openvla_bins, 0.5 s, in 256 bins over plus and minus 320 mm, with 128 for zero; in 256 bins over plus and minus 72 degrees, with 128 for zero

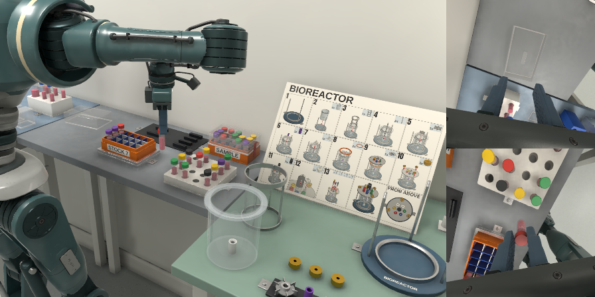R -163 -57 1066, -4 89 45, 11 45 -89, 19. L -497 -284 1372, -5 90 44, -35 40 -85, 40. Base. Camera 578, 5 -90 -44

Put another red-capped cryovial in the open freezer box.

84 112 155 128 118 123 35 128 128 128 128 128 128 92 128 128 128
